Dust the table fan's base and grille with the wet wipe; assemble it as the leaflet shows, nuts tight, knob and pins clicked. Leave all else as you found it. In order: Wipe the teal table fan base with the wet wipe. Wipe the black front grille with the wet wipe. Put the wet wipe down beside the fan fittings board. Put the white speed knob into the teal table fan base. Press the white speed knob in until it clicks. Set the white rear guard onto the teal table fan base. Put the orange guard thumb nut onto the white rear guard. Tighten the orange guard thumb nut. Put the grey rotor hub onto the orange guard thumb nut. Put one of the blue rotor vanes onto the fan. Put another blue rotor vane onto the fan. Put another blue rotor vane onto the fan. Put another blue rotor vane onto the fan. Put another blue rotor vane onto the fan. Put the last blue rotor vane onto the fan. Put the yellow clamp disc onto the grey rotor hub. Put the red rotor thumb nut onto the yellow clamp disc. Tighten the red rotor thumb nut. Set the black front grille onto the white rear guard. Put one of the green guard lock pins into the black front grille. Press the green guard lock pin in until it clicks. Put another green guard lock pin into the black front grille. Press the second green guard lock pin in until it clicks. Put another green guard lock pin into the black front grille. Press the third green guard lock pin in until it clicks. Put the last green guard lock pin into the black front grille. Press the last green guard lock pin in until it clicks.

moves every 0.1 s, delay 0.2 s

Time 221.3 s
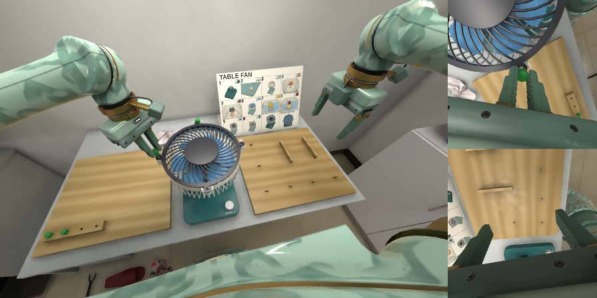C553 R571578331499600500533501405092e623532281 L449586311513599494453501412015e382542273

L500505500
L500506500
hold
hold
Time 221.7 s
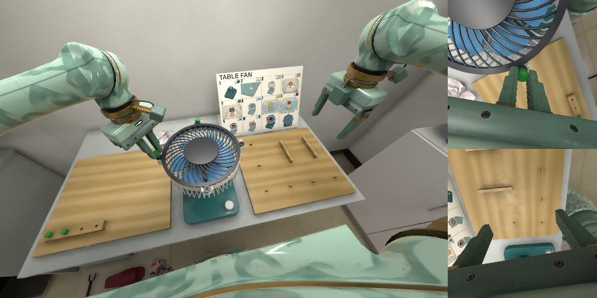C553 R571578331499600501532501405092e623532282 L449587311514599494453501412015e382543273

hold
L499502500499500500514
hold
hold
L500499499
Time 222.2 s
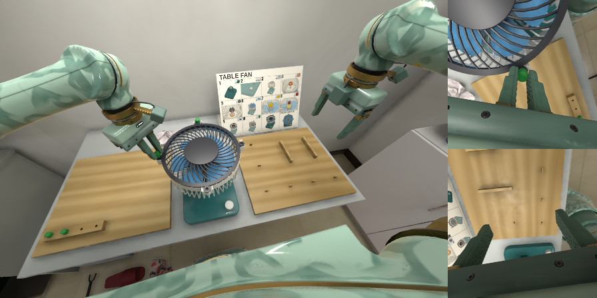C553 R571578331499600500533501405092e623532281 L449588311514599494453501412027e382544273

L500495499502500503500
L500490500505500508500
L500488500506500510500
L500491500504500508500
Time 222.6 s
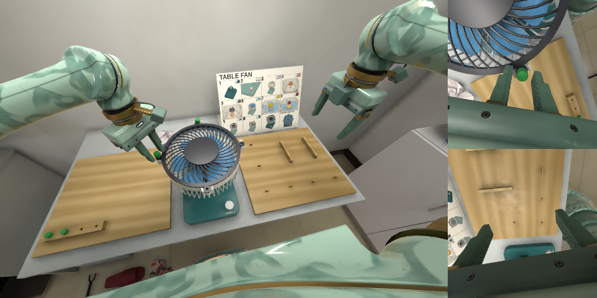C553 R571578331499600500533501405092e623532281 L449588311512599494453501412029e383543273

L500495500502500505500
hold
hold
hold
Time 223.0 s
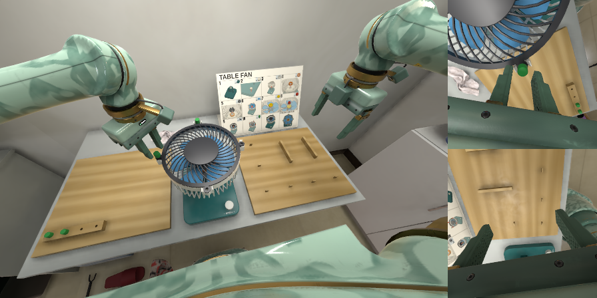C553 R571578331499600500533501405092e623532281 L449584311501600500453501412029e385537276

L500499499500500500472
hold
hold
hold
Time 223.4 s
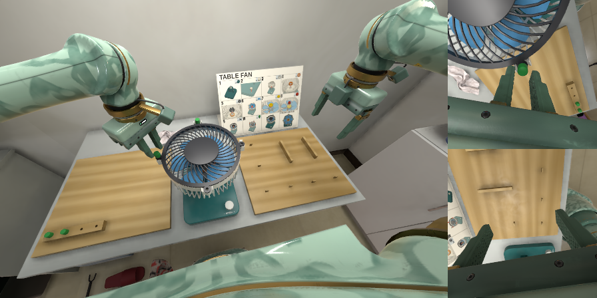C553 R571578331499600500533501405092e623532281 L449584311500600500453500412008e385537276

L500501500
L500502500
L500505499
L500509499
L500511499
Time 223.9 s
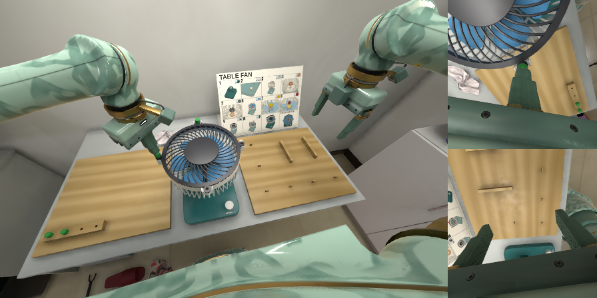C553 R571578331499600500533501405092e623532281 L449585311500600500453500412000e385537276

L500515499
L499517500
L499515500
hold
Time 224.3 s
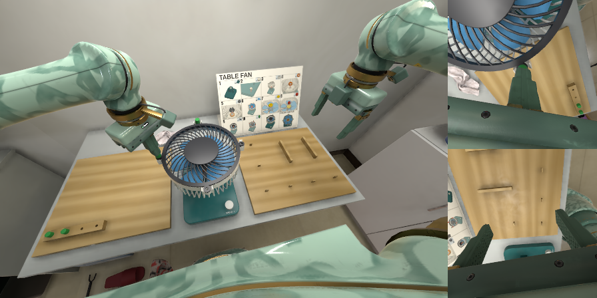C553 R571578331499600501532501405092e623532282 L449587311500600501453501412000e385539276

hold
L499507500
L499499499
L497490498
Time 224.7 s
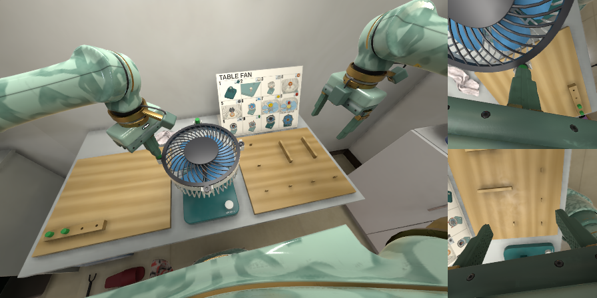C553 R571578331499600501533501405092e623533282 L449587312501600501453501412000e385539276

L492483496500499499530
L477485488
L461492480499498498500
L451500475499498498500
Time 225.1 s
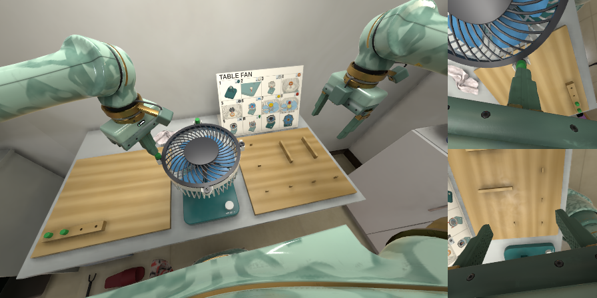C553 R571578331499600500533501405092e623532281 L447584310501600500453501412010e384536274

L448507473499498498500
L450515474499498498500
L453523476499497498500
L455531477498497499500
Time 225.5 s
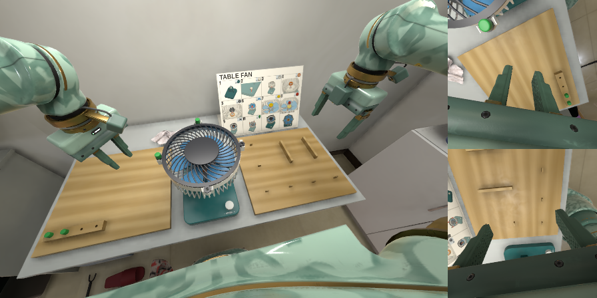C553 R571578331499600500533501405092e623532281 L428583301504600500456502410030e370537257

L456535477498498499500
L457537477499498498500
L458537478499497498500
L457537478499497499500
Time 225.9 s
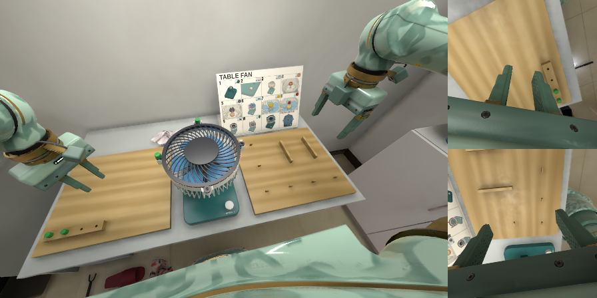C553 R571578331499600500533501405092e623532281 L406597290507600498459501409030e360545229

L456537478499498499500
L457537478499498498500
L458536478499497498500
L459535479
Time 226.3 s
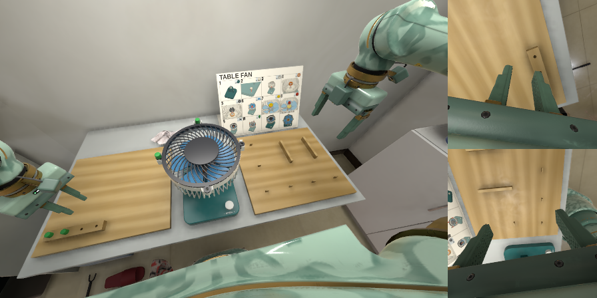C553 R571578331499600500533501405092e623532281 L388614281510599497463501407030e359545214

L462532480500498499500
L473523486500498499500
L483514491
L492507496500500500500
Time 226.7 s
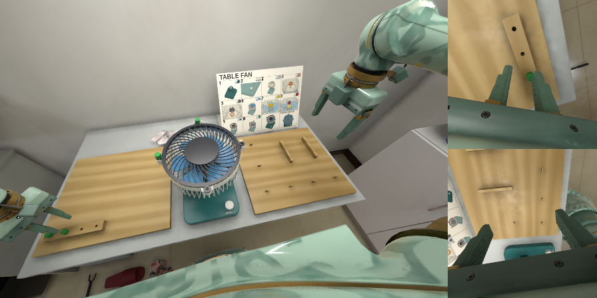C553 R571578331499600500533501405092e623532281 L373627273513599496466501406030e359544209

hold
hold
hold
hold
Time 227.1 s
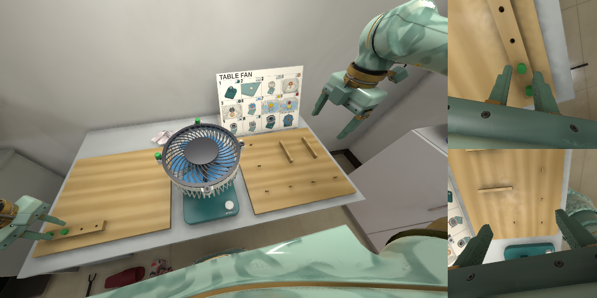C553 R571578331499600500533501405092e623532281 L368631270513599496467501406030e359544208

hold
L501499500
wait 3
L500508500
L500516500
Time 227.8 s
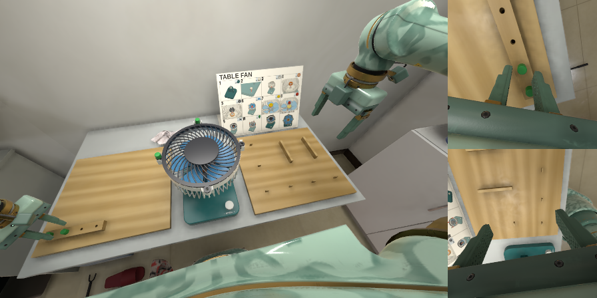C553 R571578331499600500533501405092e623532281 L368631271513599496467501406030e359544208

L500517499
L500513499
L500508500
L500503500500500501480
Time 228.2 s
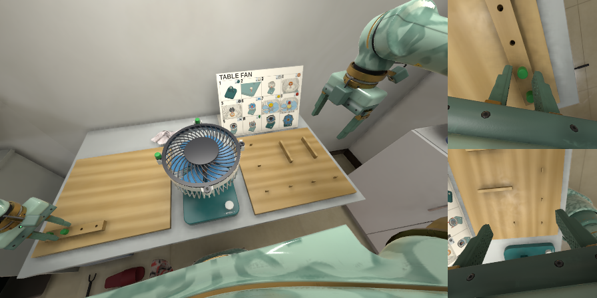C553 R571578331499600500533501405092e623532281 L368636271513599496467501406030e359546210

hold
hold
hold
hold
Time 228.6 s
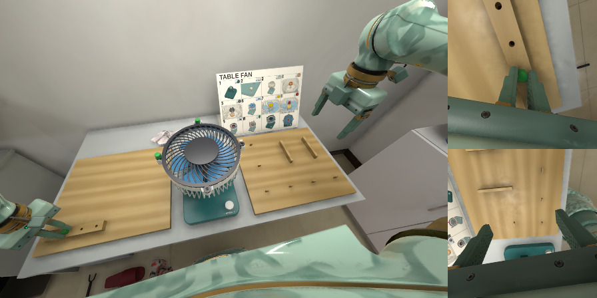C553 R571578331499600500533501405092e623532281 L368638271513599496467500406015e359547211

L500497500
L500493500
L500488500
L501485500
L506482500
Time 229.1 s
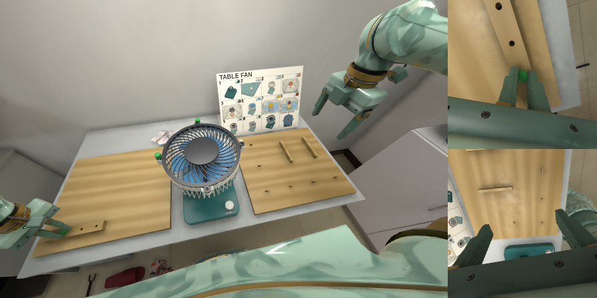C553 R571578331499600500533501405092e623532281 L368637271512599496467500406015e359546210

L514480502500499500500
L531477505500498500500
L547476506500498499500
L554476507500498499500
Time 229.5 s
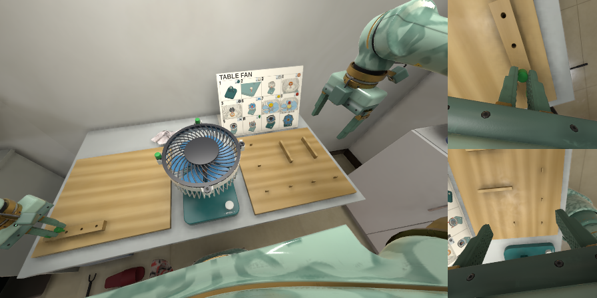C553 R571578331499600500533501405092e623532281 L372628271512599496468500405015e359544208

L557475508500497499500
L557475508500497499500
L557475507499498499500
L557475508499497499500e502508539
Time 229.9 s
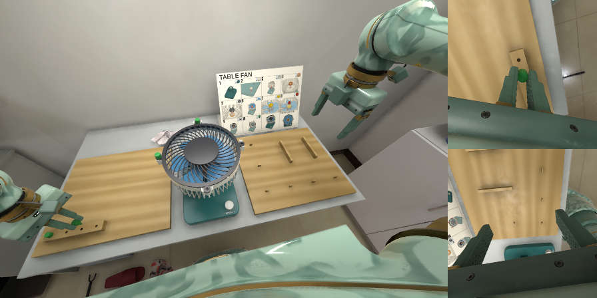C553 R571578331499600500533501405092e623532281 L392619274513599497471501404015e359545211

L556475508500497500500e504506545
L556475508500497500500e508505551
L557476508500497499500e513503557
L556476508500497499500
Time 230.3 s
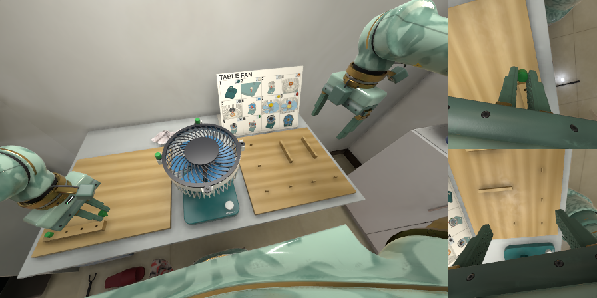C553 R571578331500600500533501405092e623532281 L417608277513599497475501403015e360548227

L556475507500497499500
L557474508500497499500
L557475508500497499500
L556476508500497499500
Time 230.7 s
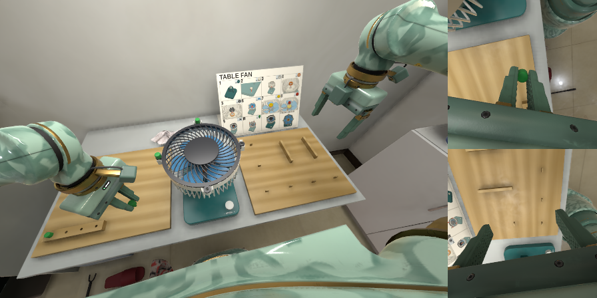C553 R571578331500600500533501405092e623532281 L444596281513599498479501402015e372546259

L556475508500497499500
L557475508500497499500
L556477507500497499500
L545489506e542491524
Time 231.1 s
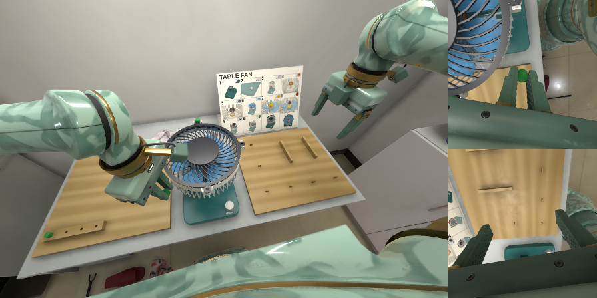C553 R571578331500600500533501405092e623532281 L465587284513599498482501402015e386538276

L532500505500498498500
L516504503
L505502501
hold
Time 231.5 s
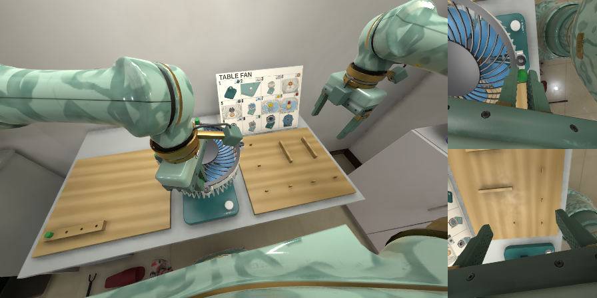C553 R571578331499600500533501405092e623532281 L485582286514599498485500401015e405533288

hold
hold
hold
hold
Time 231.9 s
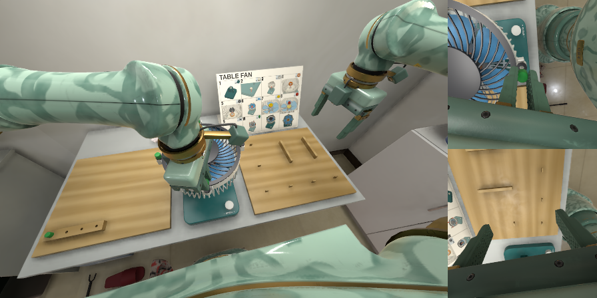C553 R571578331499600500533501405092e623532281 L486583287515599499486501401015e405533288

L499500500
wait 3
L500501499500500501500
L500503499
L500505500500500502500
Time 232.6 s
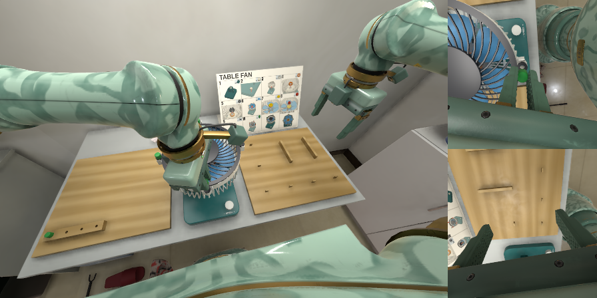C553 R571578331499600500533501405092e623532281 L485583287515599499486501401015e405533288

L500507499500500502500
L501507499
L500506499500500501500
L500505500
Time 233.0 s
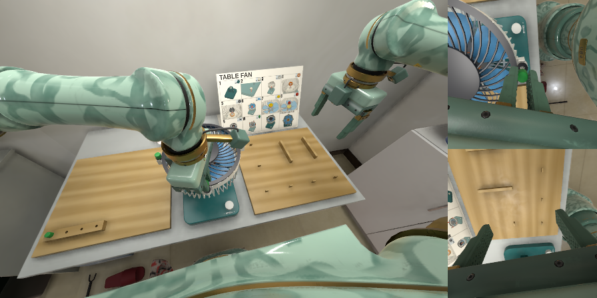C553 R571578331499600500533501405092e623532281 L486586287512599498486500401015e407534289

L500505500
L500505499
L499505500
hold
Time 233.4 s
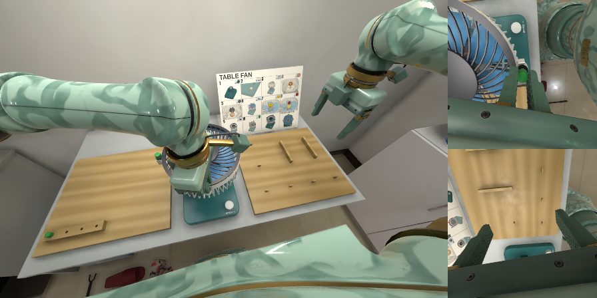C553 R571578331499600501533501405092e623532281 L486587287511599498486500401015e407535289

L499502500
hold
hold
L499501500500500500514
hold
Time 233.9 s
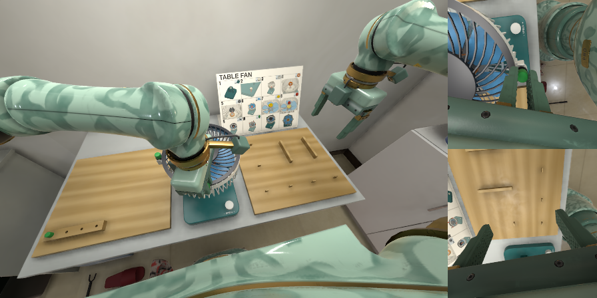C553 R571578331499600500533501405092e623532281 L486588287511599498486500401015e407536289

L499501500
hold
L500496500501500503500
L499490500501500507500
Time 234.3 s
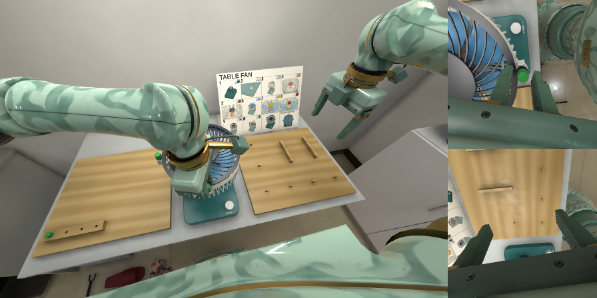C553 R571578331499600500533501405092e623532281 L486589287512599498486500401029e407536289

L499488499501500509500
L500491499501500507500
hold
L499498500500500501500
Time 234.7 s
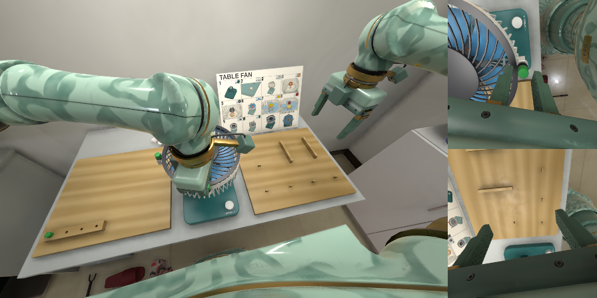C553 R571578331499600500533501405092e623532281 L485585287502600500486500401029e412528290

L499499500
L500500499500500500472
hold
hold
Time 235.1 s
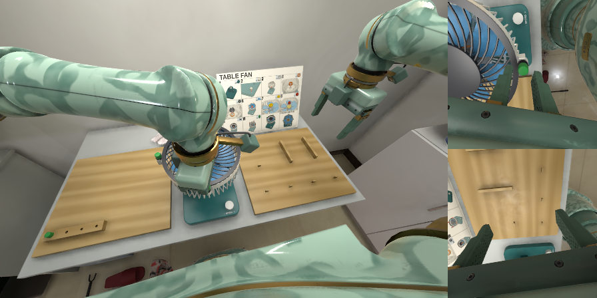C553 R571578331499600500533501405092e623532281 L485585287500600500486500401029e413527290

L500499500
L500500500
L500502500
L500505499
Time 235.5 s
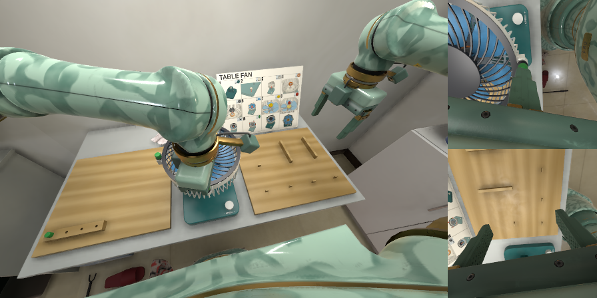C553 R571578331499600500533501405092e623532281 L485585287500600500486500401000e413527290

L500509499
L500511499
L500514499
L500516499
